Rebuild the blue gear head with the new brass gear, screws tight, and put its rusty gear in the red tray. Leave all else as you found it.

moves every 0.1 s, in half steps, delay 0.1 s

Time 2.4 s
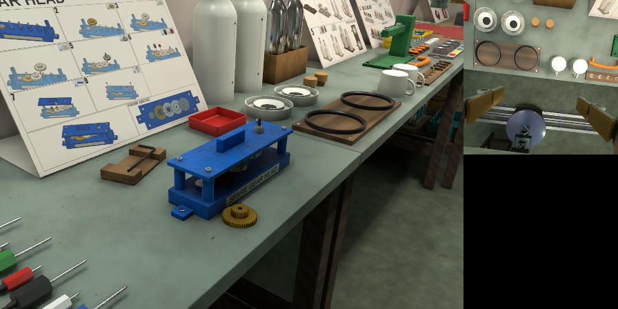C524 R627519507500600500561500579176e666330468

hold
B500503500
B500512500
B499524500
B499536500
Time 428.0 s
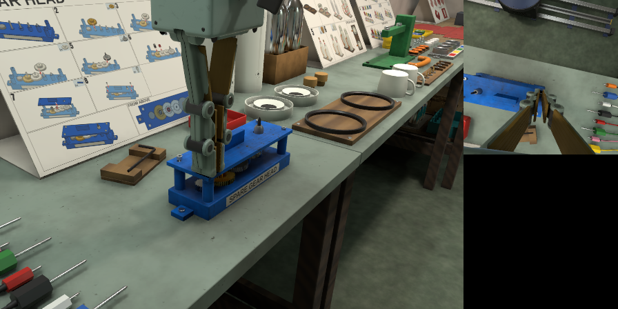C524 R495558377500600500435500424007e561377365

R500500500500582500500
R500500500500582500500
R500500500500582500500
R498500501500580500500
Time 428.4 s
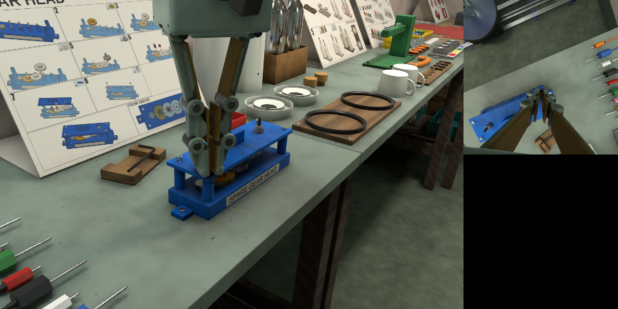C524 R495558377500600500403500476007e561377365

R498500501500580500500
R498500501500580500500
R498500501500580500500
R498500501500580500500
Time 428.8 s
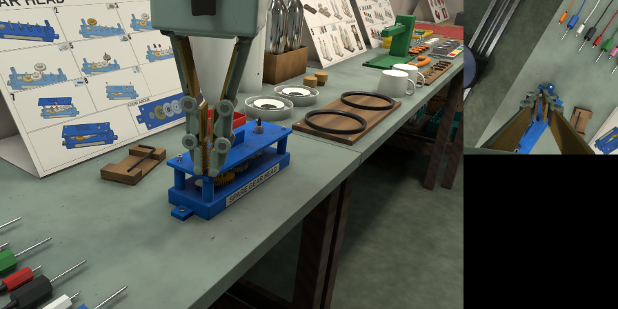C524 R495558377500600500407500536007e561377365

R498500501500580500500
R498500501501582502500
R498500501501580502500
R497500499500580500500
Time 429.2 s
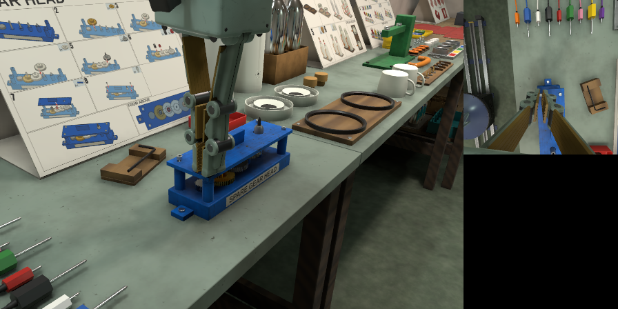C524 R495558377500600500445500583007e561377365

R497500499499582498500
R498500501500580500500
R498500501501580502500
R498500501501580502500
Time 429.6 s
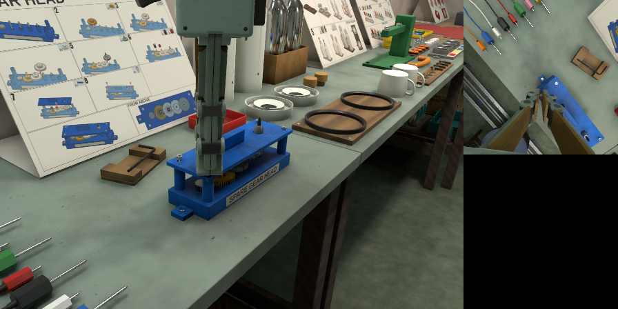C524 R495558377500600500502500600007e561377364

R498500501498580501500
R498500501498580501500
R498500501500582500500
R498500501500582500500
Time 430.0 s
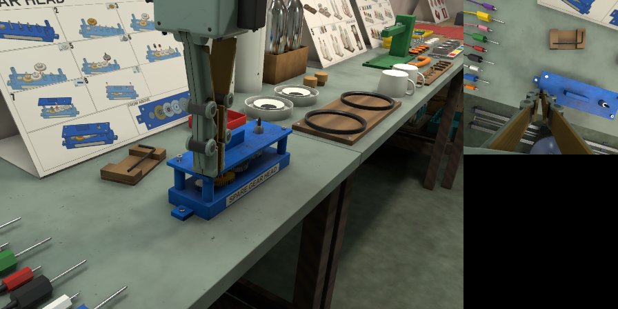C524 R495558377500600500560500580007e561377365

R498500501500580500500
R498500501500580500500
R498500501500580500500
R498500501501582502500
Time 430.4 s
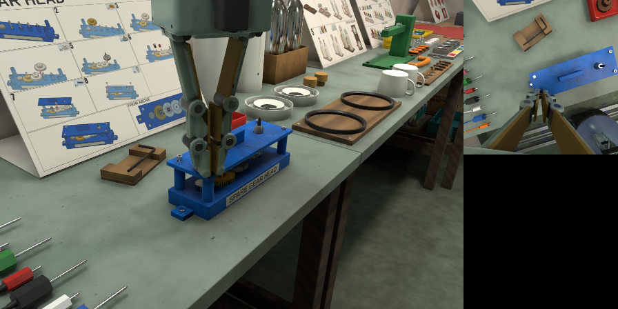C524 R495558377500600500595500531007e561377365

R498500501501582502500
R500500500500580500500
R498500501500580500500
R499500498500580500500
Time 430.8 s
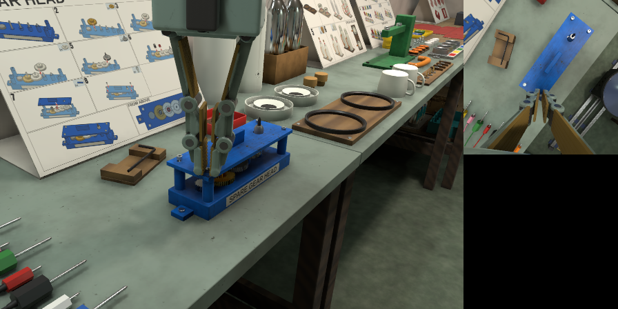C524 R495558378500600500596500471008e561377365

R499500498500582500500
R497500499500580500500
R498500501501580502500
R498500501501580502500
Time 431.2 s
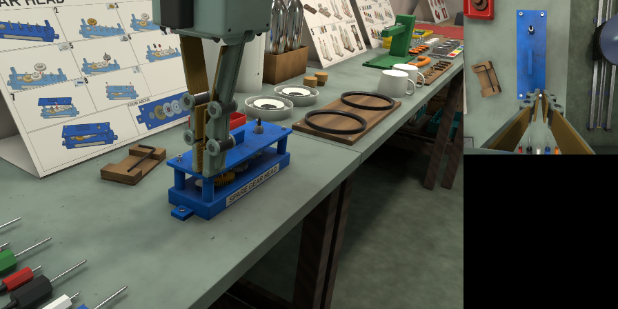C524 R495558377501600500562500421008e561377364

R498500501499580503506
R498500501498560501500
R498500501500528500500
hold
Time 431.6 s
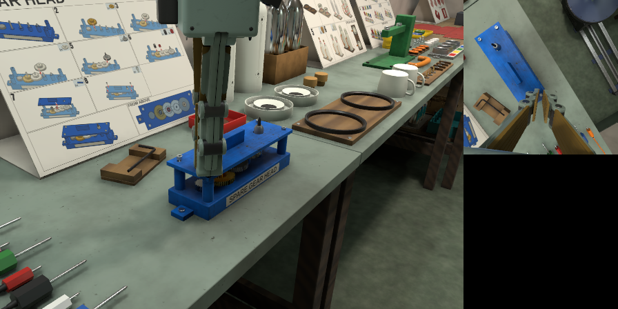C524 R494558378500600500516500401014e561377365

hold
hold
R500496500500480500500
R500490500500458500500
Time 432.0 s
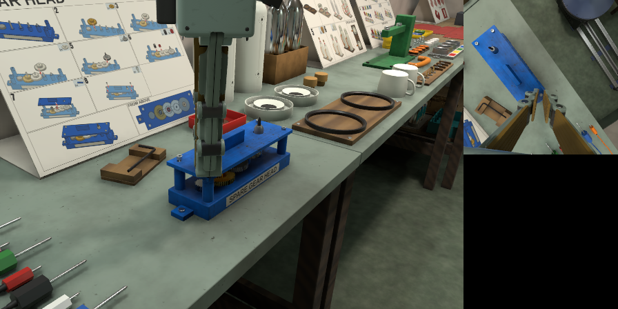C524 R494558377500600500517500402014e561377365

R500486500500438500500
R500486500500426500500
R500486500500420500500
R498488501500420500500
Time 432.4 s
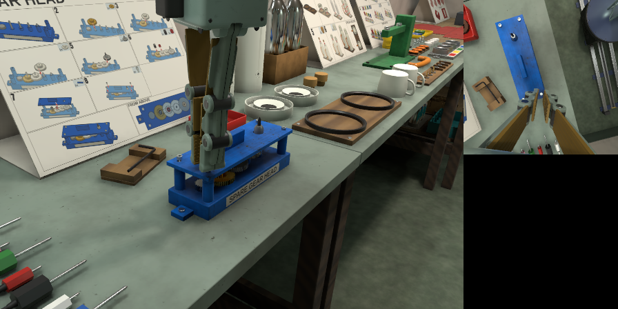C524 R494556377500600500561500421014e562374364

R495494503500420500500
R493498505500420500500
R495500506500422500500
R495500506500422500500
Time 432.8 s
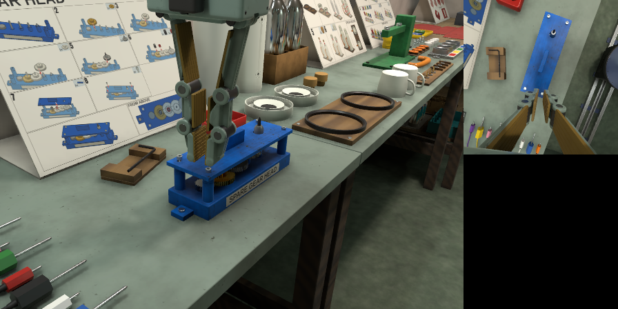C524 R493554378499600500596501471014e562374365

R492500506502420499500
R492500506502420499500
R492500506500420500500
R493502505500420500500
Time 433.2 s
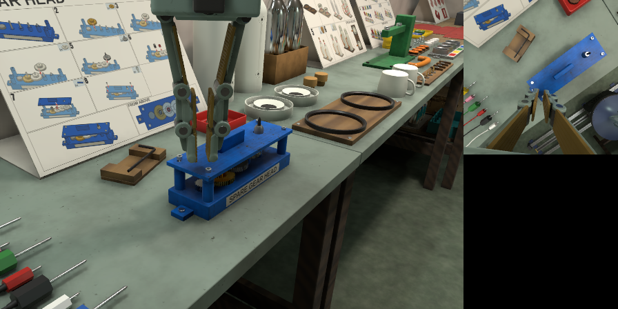C524 R492554379500600500595500530014e562375366

R493500505500422500500
R493500505500422500500
R493500507500420500500
R492500506500420500500
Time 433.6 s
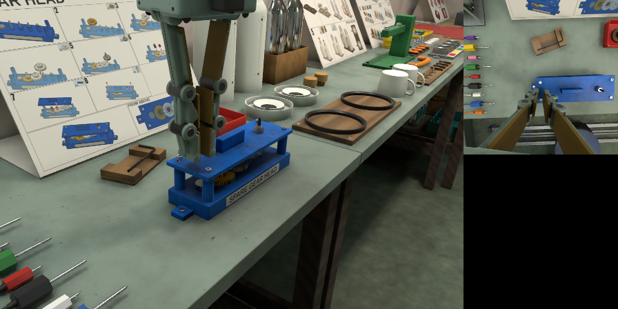C524 R490554381500600500562500579014e561377366

R493500505500422500500
R493500505500420500500
R492500506501420502500
R492500506501422502500
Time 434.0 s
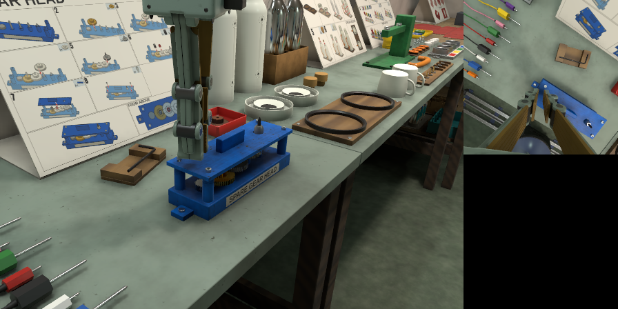C524 R489554382500600500505500600014e561377367

R492500506500422500500
R492500506500420500500
R495500506500420500500
R495500506500422500500
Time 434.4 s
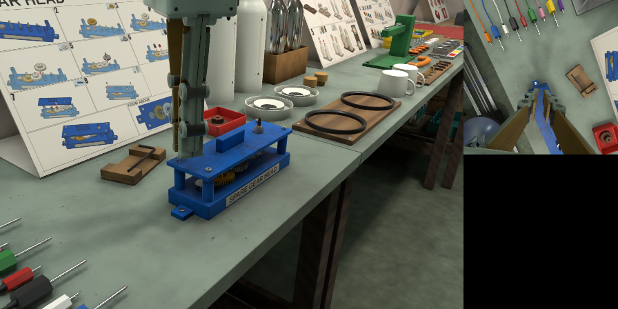C524 R487554383500600500448500585014e560379367

R492500506500422500500
R493500505500420500500
R493500505500420500500
R492500506500422500500
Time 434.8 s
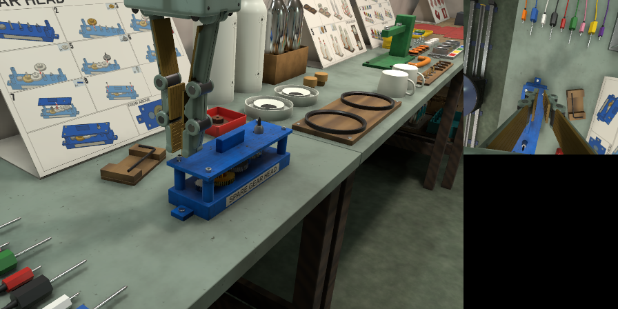C524 R486554384500600500409500540014e560380368

R492500506500422500500
R495502503498424501500
R497506502499426503500
R498506501501432502500
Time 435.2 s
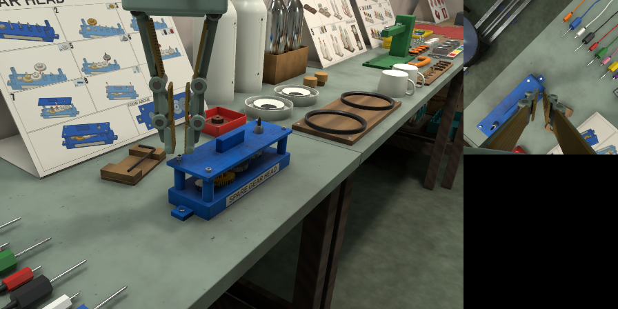C524 R484555385500600500401500483014e560381369

R500506500500436500500
R500508500500440500500
R501508502500444500500
R500506500500454500500
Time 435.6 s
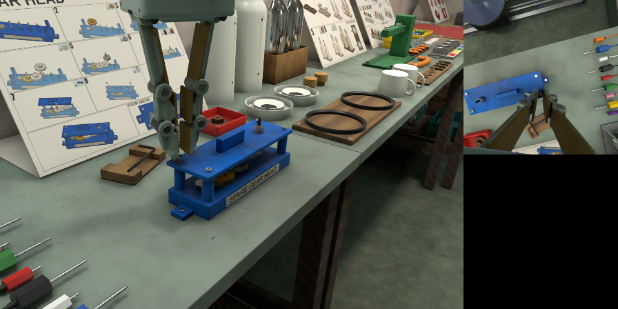C524 R484556385500600500420500439014e559382369

R498506501500464500500
R498506501500474500500
R500504500501480502500
R500504500501482502500
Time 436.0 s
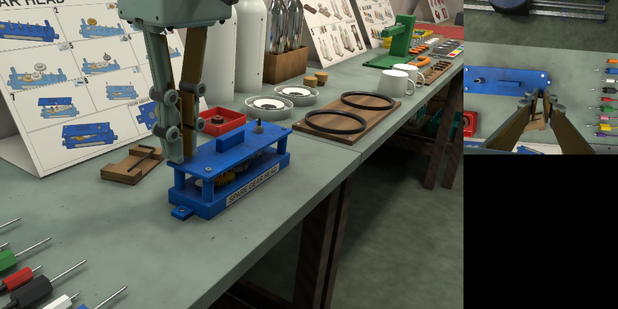C524 R484557385500600500439500421014e559383369

R499502498500484500493
R500502500500490500500
hold
hold
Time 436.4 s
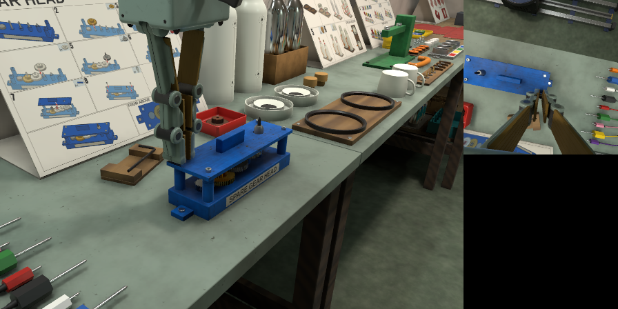C524 R484558385500600500447500415007e558383369

hold
hold
R500502500
R500504500499506498500
R500504500499534498500
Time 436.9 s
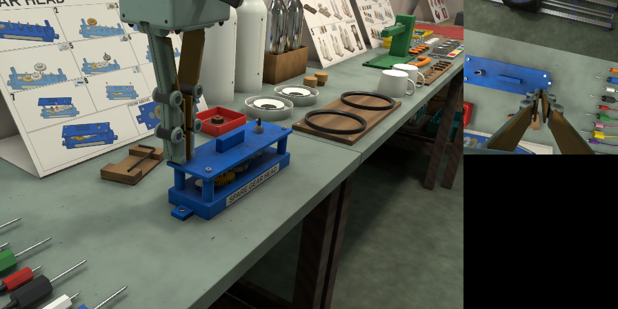C524 R484558385500600500446500416007e558383369

R500504500500564500500
R500504500501580502500
R500504500500582500500
R500504500500582500500
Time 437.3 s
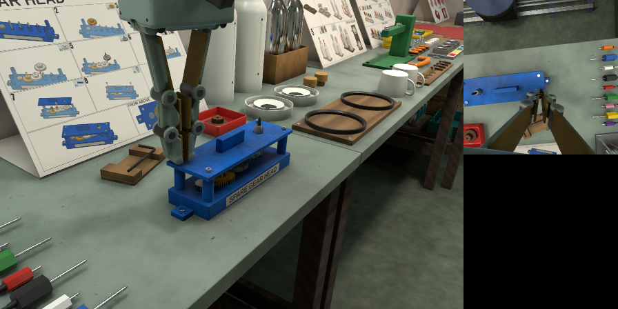C524 R484558385500600500414500449007e558383369

R500504500500582500500
R500504500500582500500
R500504500500582500500
R500504500500582500500
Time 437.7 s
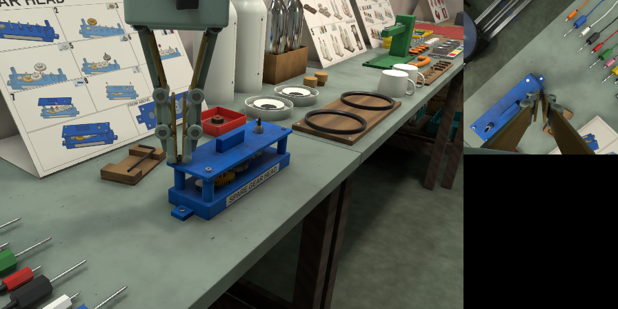C524 R484558385500600500400500508007e558383369

R500504500500582500500
R500504500500582500500
R500504500500582500500
R498504501500582500500
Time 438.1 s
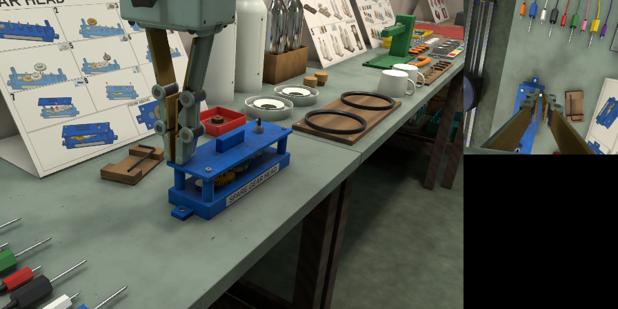C524 R484558385500600500423500564007e558383369

R498504501500582500500
R498504501498582501500
R498504501498584501500
R498504501500582500500
